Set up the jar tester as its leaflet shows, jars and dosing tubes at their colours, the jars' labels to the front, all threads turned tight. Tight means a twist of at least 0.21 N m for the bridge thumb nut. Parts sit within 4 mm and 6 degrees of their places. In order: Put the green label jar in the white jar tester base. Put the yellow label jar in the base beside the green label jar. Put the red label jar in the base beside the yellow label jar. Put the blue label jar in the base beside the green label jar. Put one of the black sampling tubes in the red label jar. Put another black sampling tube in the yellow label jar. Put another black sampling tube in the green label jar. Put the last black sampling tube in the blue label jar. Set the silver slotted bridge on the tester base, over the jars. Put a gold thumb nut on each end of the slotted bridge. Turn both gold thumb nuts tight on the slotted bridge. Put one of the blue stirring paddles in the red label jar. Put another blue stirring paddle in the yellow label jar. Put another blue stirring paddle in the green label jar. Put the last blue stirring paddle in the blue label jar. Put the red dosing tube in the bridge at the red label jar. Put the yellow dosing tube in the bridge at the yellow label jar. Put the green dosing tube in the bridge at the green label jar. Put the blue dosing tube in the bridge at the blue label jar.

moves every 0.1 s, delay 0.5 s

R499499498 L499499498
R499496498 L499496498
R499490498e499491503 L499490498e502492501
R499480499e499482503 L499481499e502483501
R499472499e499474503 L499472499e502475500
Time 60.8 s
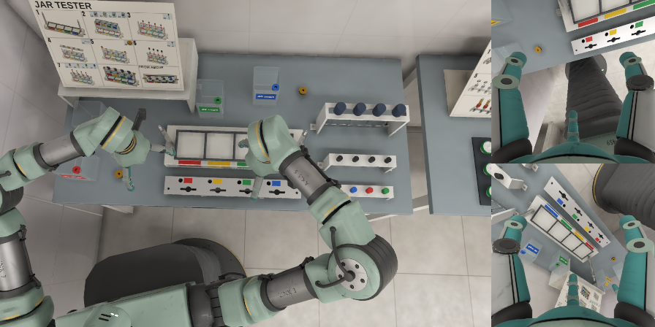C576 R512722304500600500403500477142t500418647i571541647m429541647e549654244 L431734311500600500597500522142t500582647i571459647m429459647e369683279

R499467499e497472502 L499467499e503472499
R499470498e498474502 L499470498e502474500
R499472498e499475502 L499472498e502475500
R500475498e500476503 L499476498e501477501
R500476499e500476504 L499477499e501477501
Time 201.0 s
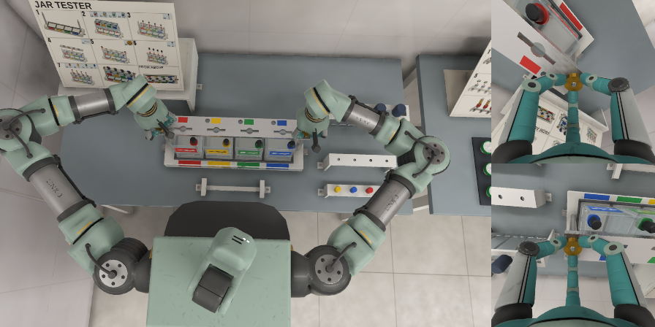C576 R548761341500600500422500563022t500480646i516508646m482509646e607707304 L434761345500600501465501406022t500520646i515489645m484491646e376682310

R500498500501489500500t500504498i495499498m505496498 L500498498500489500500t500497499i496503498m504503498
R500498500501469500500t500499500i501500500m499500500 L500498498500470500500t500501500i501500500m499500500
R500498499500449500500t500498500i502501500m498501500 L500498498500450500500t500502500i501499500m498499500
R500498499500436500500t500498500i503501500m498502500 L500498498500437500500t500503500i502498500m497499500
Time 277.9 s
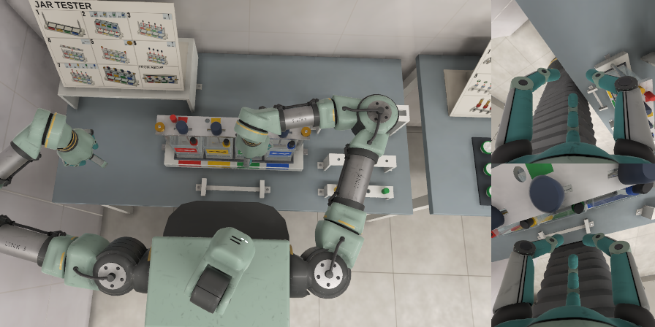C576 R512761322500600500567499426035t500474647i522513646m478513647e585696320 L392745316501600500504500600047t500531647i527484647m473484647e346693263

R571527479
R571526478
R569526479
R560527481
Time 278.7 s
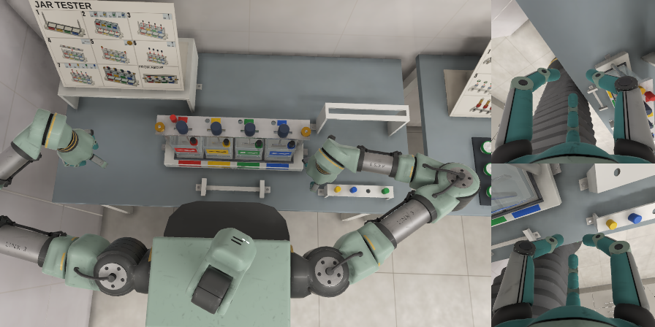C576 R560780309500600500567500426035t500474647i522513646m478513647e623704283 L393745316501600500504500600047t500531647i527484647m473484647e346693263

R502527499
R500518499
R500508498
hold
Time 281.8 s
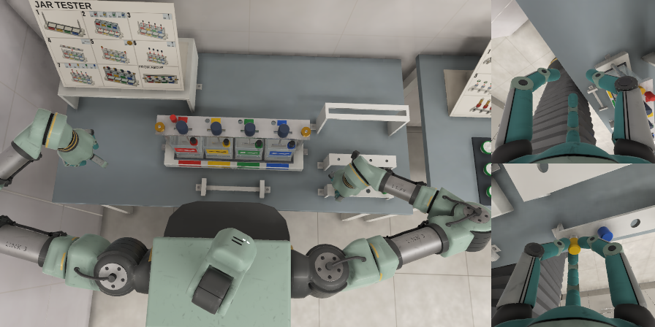C576 R580792303500600500567501426014t500487646i515509646m487507646e631705262 L393745316501600500504500600047t500531647i527484647m473484647e346693263

R437459528
R435461528
R434463528
R434464527
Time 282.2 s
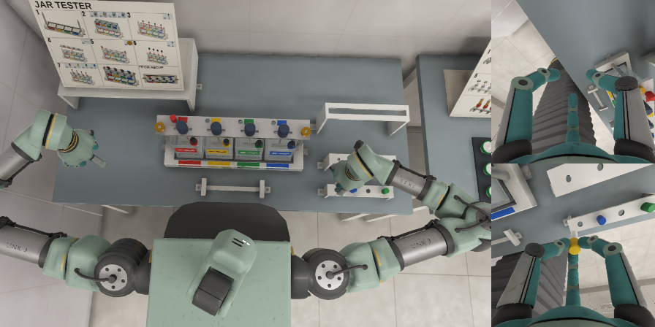C576 R574773306500600501567501426014t500487646i515509646m488507646e631700266 L393745315501600500504500600047t500531647i527484647m473484647e346693263

R433466527
R433467528
R432469529
R432470529
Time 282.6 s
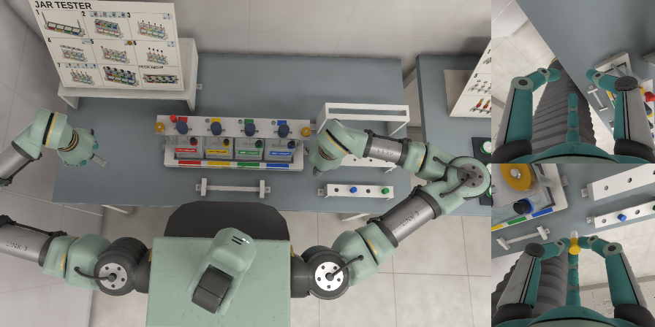C576 R549756318500600500567500426014t500487646i515509646m488507646e613691297 L393745316501600500504500600047t500531647i527484647m473484647e346693263

R432473528
R431475529m516492491
R431478529
R431482529
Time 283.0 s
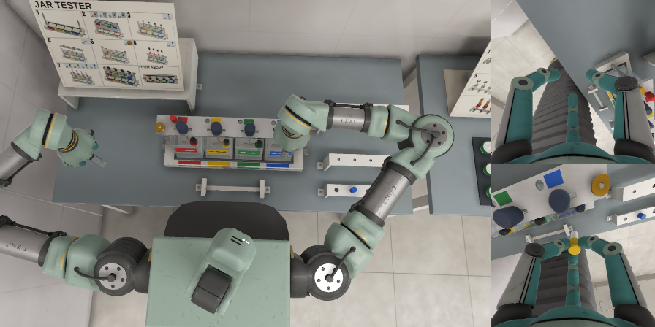C576 R525744328500600500567500426014t500487646i515509646m488507646e590683316 L392745316501600500504500600047t500531647i527484647m473484647e346693263

R436494527
R444507524
R460522517
R475531511
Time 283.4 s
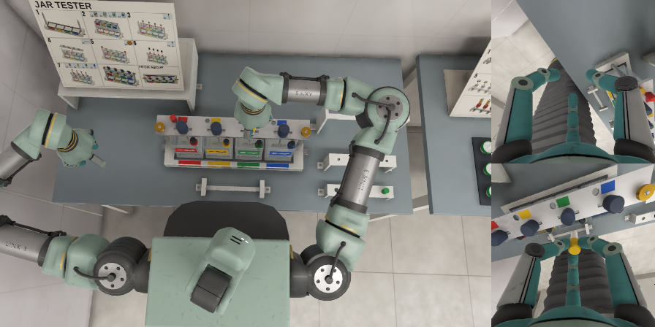C576 R499734339500600500567500426014t500487646i515509646m488507646e564676325 L392745316501600500504500600047t500531647i527484647m473484647e346693263

R489536505
R496534502
R500523500
R500510499
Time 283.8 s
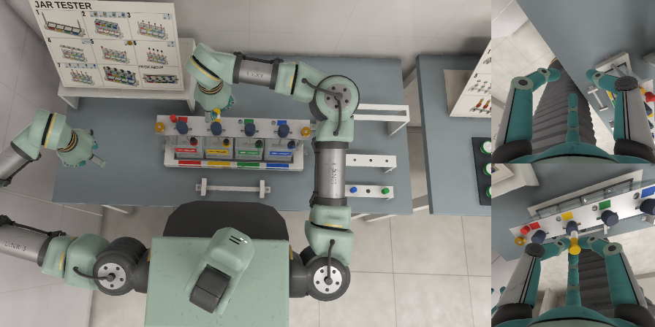C576 R476733349500600499567499426014t500487646i515509646m488508646e541676328 L392745316501600500504500600047t500531647i527484647m473484647e346693263

R500501499
hold
hold
hold
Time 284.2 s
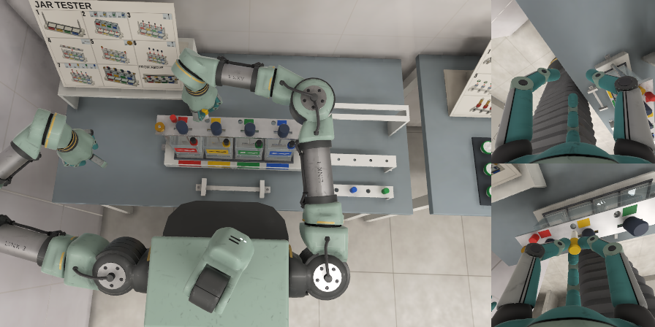C576 R471746352500600500567500426014t500487646i515509646m488508646e538684329 L392745316501600500504500600047t500531647i527484647m473484647e346693263

hold
R503499498
hold
R503498498
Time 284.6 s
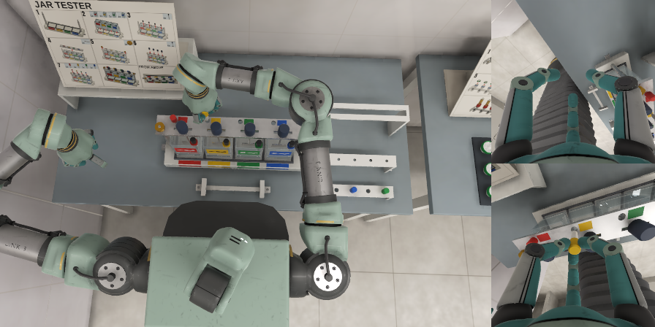C576 R470747352500600500567500426014t500487646i515509646m488508646e538685330 L392745316501600500504500600047t500531647i527484647m473484647e346693263

hold
hold
hold
R500501499
R500503499
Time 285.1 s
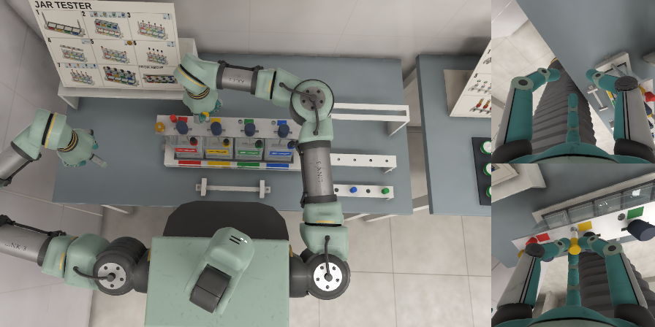C576 R471747352500600500567500426014t500487646i515509646m488508646e538685330 L392745316501600500504500600047t500531647i527484647m473484647e346693263

R500506499
R500507498
R500509498
R501512498
R501519499
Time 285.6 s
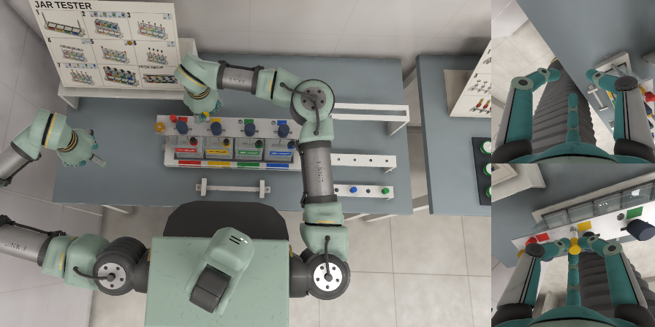C576 R471748352500600500567500426014t500487646i515509646m488508646e538685330 L392745316501600500504500600047t500531647i527484647m473484647e346693263

R501525499
R501524499
R501518499
R501509498
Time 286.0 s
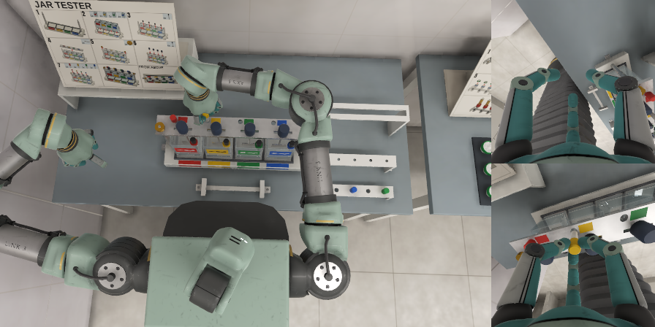C576 R470751351500600500567500426014t500487646i515509646m488508646e538688330 L392745316501600500504500600047t500531647i527484647m473484647e346693263

hold
hold
R502499499
hold
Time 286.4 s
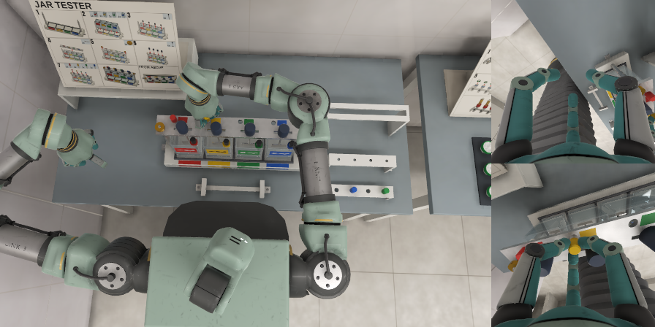C576 R470759352500600500567500426014t500487646i515509646m488508646e538693331 L392745316501600500504500600047t500531647i527484647m473484647e346693263

Rt500509495i488492493m512494493
Rt500503498i496497498m504498498
R501499499500499500500t500499500i501500500m499500500
R501498499t500498500i502501500m498501500
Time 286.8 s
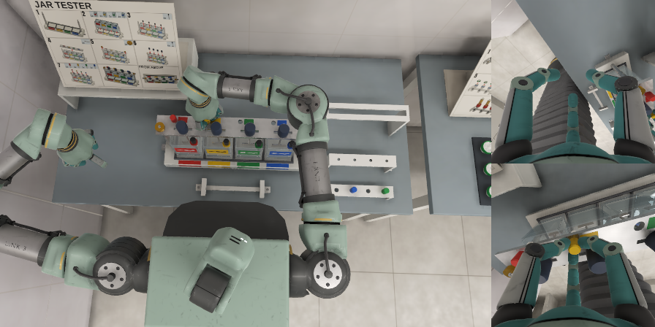C576 R470761351500600500567500426014t500487646i515509646m488507646e538694331 L392745316501600500504500600047t500531647i527484647m473484647e346693263

R501495499500500500500t500497500i503502500m497502500
R502482498t500496500i503502500m497502500
R504467497t500490500i507504500m493504500
R513456492t500492500i505503500
R524457485i503502500
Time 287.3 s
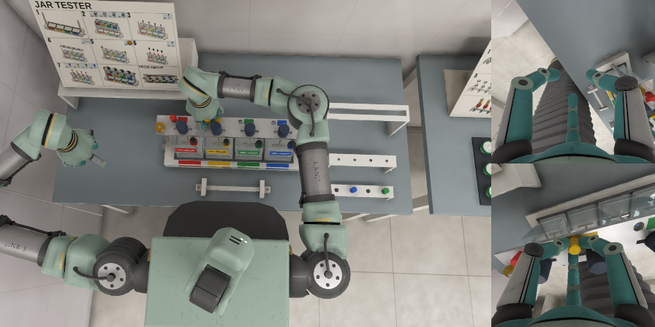C576 R470761352500600500568500427018t500485647i516509646m486508647e538694331 L392745316501600500504500600047t500531647i527484647m473484647e346693263

R543470475
R558486467
R569502462
R572511460e570513487
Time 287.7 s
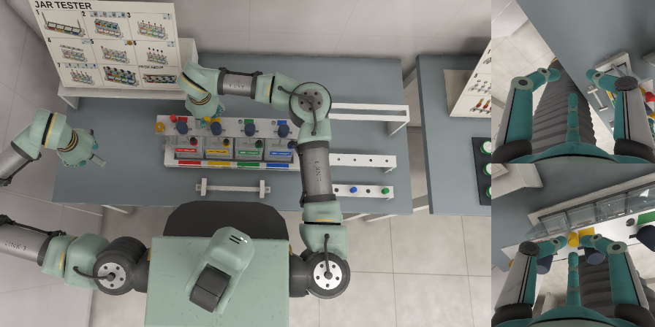C576 R471754351500600500567500426029t500478647i521512646m482511647e538690330 L392745316501600500504500600047t500531647i527484647m473484647e346693263

R573517461
R573519464
R575521469
R576522474
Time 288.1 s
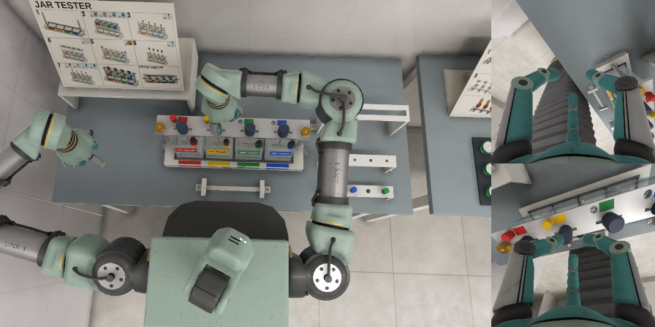C576 R490745341499600501567501426035t500475646i522513646m479513647e560682328 L392745316501600500504500600047t500531647i527484647m473484647e346693263

R576523477
R577524479
R577524479
R577524480
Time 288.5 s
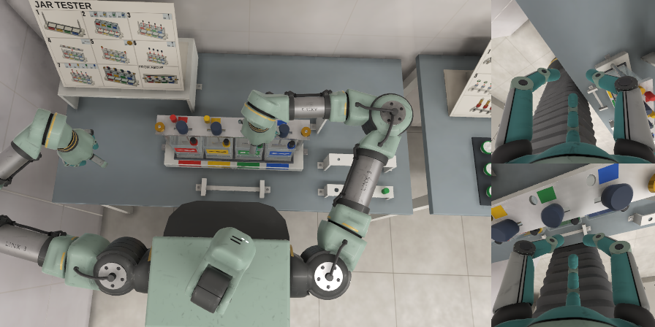C576 R517752328499600501567501426035t500475646i522513646m478513647e586688319 L392745316501600500504500600047t500531647i527484647m473484647e346693263

R576524481
R576525481
R576525481
R576525481
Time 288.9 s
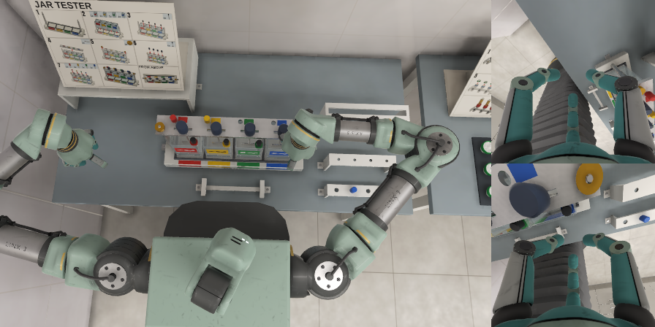C576 R544761320499600500567501426035t500475646i522513646m478513647e612693300 L392745316501600500504500600047t500531647i527484647m473484647e346693263

R576524482
R576524481
R576524481
R574525481
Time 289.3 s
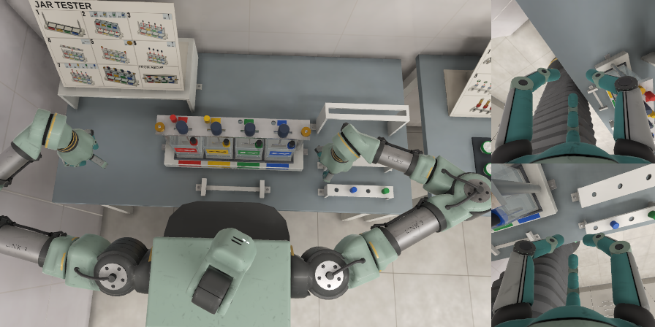C576 R572770314499600500567501426035t500475646i522513646m478513647e628698272 L393745316501600500504500600047t500531647i527484647m473484647e346693263

R565526484
R552527487
R533528492
R517529495
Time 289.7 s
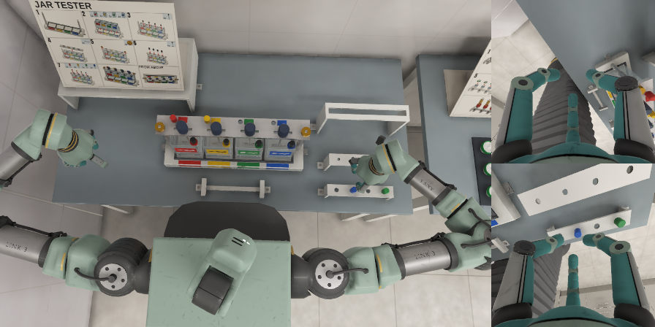C576 R600779307499600500567500426035t500475646i522513646m478513647e634701248 L393745316501600500504500600047t500531647i527484647m473484647e346693263

R506530498
R501528499
R500519499
hold
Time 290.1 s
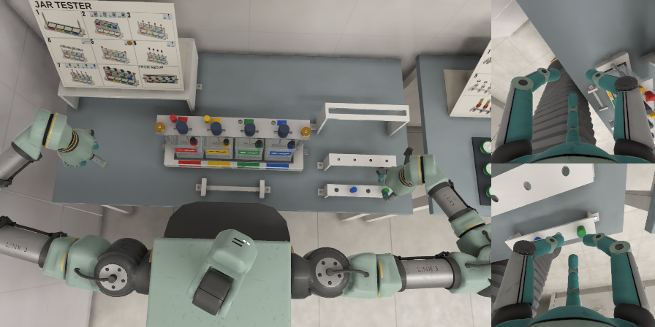C576 R619788302499600500567500426035t500475646i522513646m478513647e634702240 L393745316501600500504500600047t500531647i527484647m473484647e346693263

hold
hold
hold
hold
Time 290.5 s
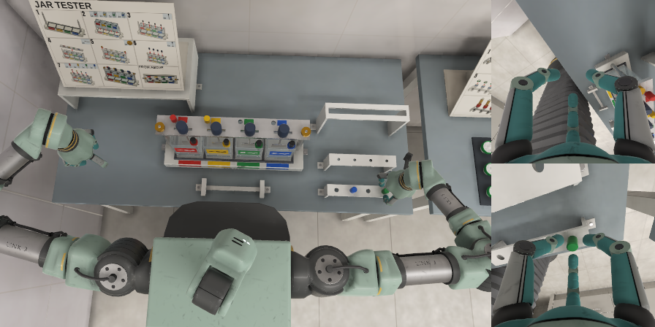C576 R622800302500600500567500426035t500475646i522513646m478513647e634703244 L393745316501600500504500600047t500531647i527484647m473484647e346693263

R498498500
R497498500
hold
hold
hold
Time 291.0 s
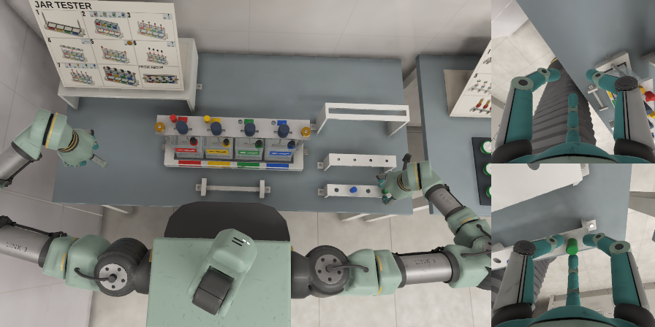C576 R622801302500600500567500426035t500475646i522513646m478513647e634703244 L393745316501600500504500600047t500531647i527484647m473484647e346693263

R500499499t500505500i496498500m504497500
R500500499
Rt500505500i496498500m504497500
Rt500505500i496497500m505498500
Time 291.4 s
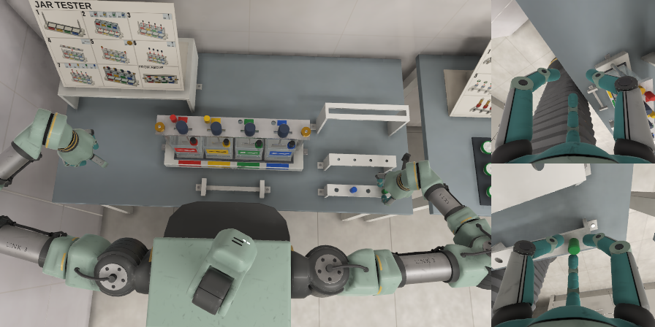C576 R622800302500600500567500426035t500475646i522513646m478513647e634703244 L393745316501600500504500600047t500531647i527484647m473484647e346693263

Rt500505500i496497500m505498500
Rt500505500i496497500m505498500
Rt500505500i496498500m505497500
Rt500505500i496498500m500499500
Rt500503498i496498498m505497497
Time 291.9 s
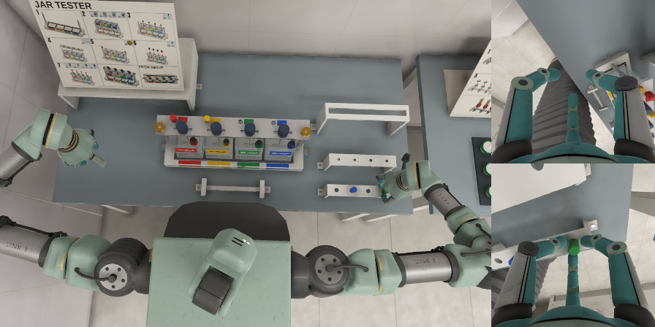C576 R622801302500600500567500426024t500481646i518511646m483510647e634703244 L393745316501600500504500600047t500531647i527484647m473484647e346693263

R500496499t500507496i490494494m511493493
R500481499t500510494i486491491m516490490
R499463499t500508496i489493494m512493494
R497446500i490494494
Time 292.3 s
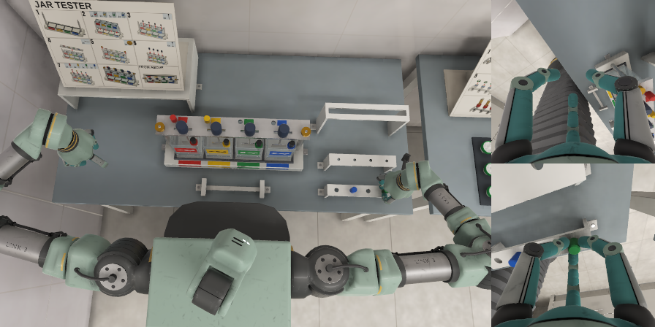C576 R622801302500600500567500426017t500485647i515509647m486509648e634703244 L393745316501600500504500600047t500531647i527484647m473484647e346693263

R491439500t500509496i489494494m512494494e499497482
R477441504t500510495i487493493m514493492e500500494 Le500497502
R460448508t500511494i485492492m515491491
R443458513t500512494m516491491
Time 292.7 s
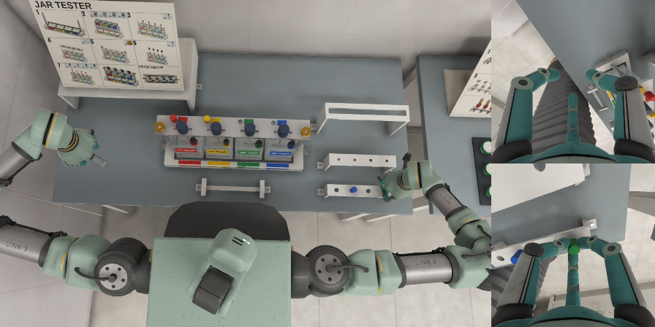C576 R622795302500600500567500426014t500486646i514508646m487507646e634702241 L393745316501600500504500600047t500531647i527484647m473484647e346693263

R432468514i485492491
R427474515i485491491
R426475515
R426475515e485485569
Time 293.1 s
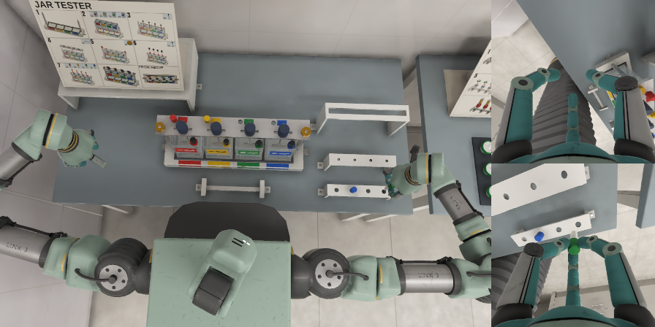C576 R615774303500600501567501426014t500486646i514508646m487508646e634702237 L393744316501600500504500600047t500531647i527484647m473484647e346693263

R426475516500500500500
R427476518
R428477522t500510495i487493493m513492493
R429478525t500508496i489494494m512493494
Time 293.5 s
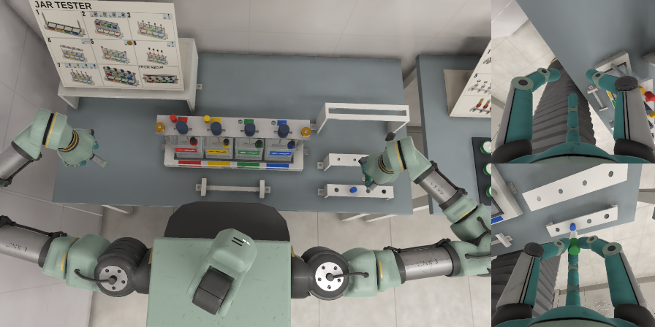C576 R593765308500600500567500426014t500486646i514508646m487508646e634700249 L393745316501600500504500600047t500531647i527484647m473484647e346692263

R430478528m511494494
R431478530i490494495
R432477532
R434474534
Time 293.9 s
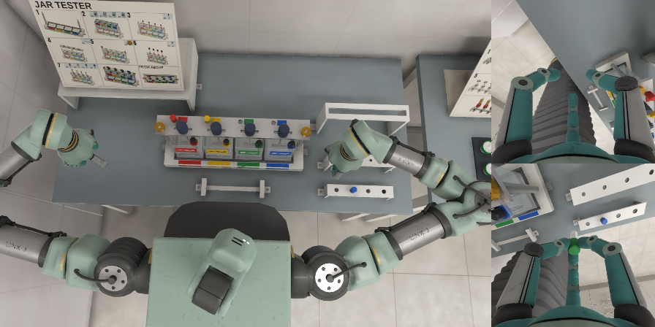C576 R563755316501600500567500426014t500486646i514508646m487508646e623693282 L393745316501600500504500600047t500531647i527484647m473484647e346692263

R436472535
R438469535
R440469534
R443477534
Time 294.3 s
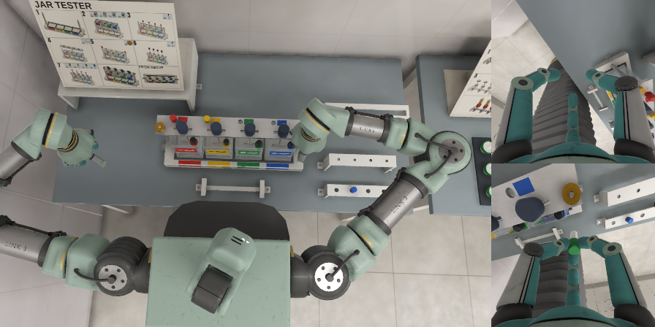C576 R540749326501600500567499426014t500486646i514508646m487508646e609689302 L393745316501600500504500600047t500531647i527484647m473484647e346692263

R448490531i488494494m512493494
R462509523t500510495i487493493m513492493
R476524515t500511494i485492491m515491491
R490534507t500512494i484491491m516491491
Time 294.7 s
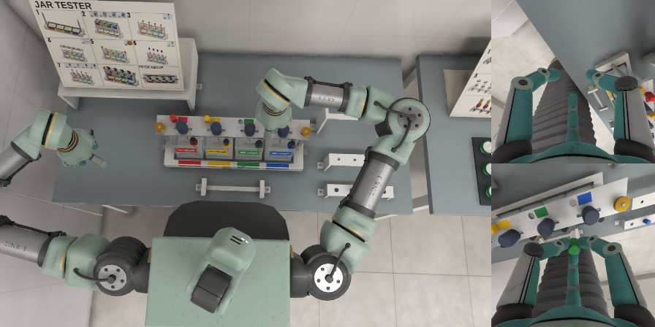C576 R514737341501600500567499426014t500486646i514508646m487508646e580680321 L392745316501600500504500600047t500531647i527484647m473484647e346692263

R497535502t500508496i489494494m511494494
R501523499
R501510498
hold
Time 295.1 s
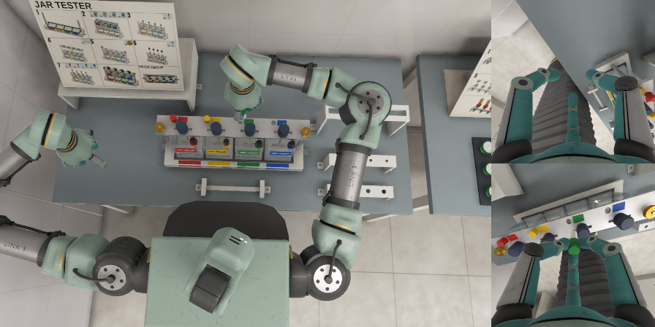C576 R498737350501600500567499426014t500486646i514508646m487508646e565679326 L392745316501600500504500600047t500531647i527484647m473484647e346692263

hold
hold
hold
hold
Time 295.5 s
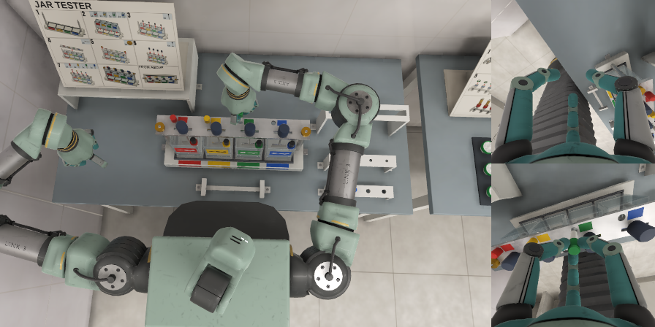C576 R497748351500600500567500426014t500486646i514508646m487508646e563687328 L393745316501600500504500600047t500531647i527484647m473484647e346692263

R502499499
R503499498
R503499498
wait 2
R501500498
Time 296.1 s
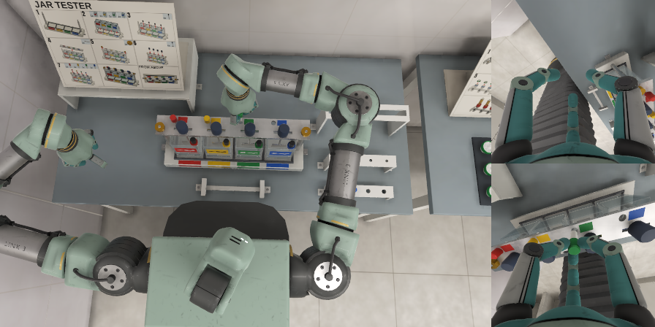C576 R496748351500600500567500426014t500486646i514508646m487508646e563687328 L392745316501600500504500600047t500531647i527484647m473484647e346692263

R501501498
R501503498500500501500
R501505498
R501508498
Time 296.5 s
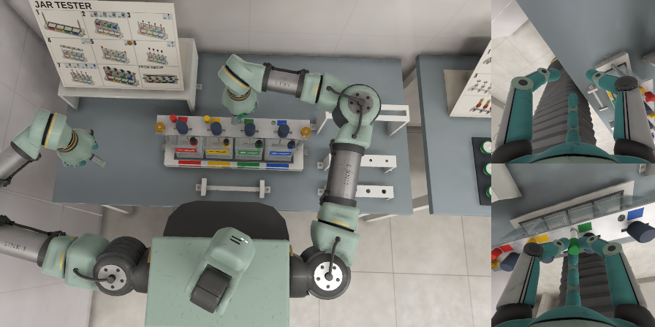C576 R497748351500600500567500426014t500486646i514508646m487508646e563687328 L392745316501600500504500600047t500531647i527484647m473484647e346692263

R501512498
R501519498
R501525499
R501524499
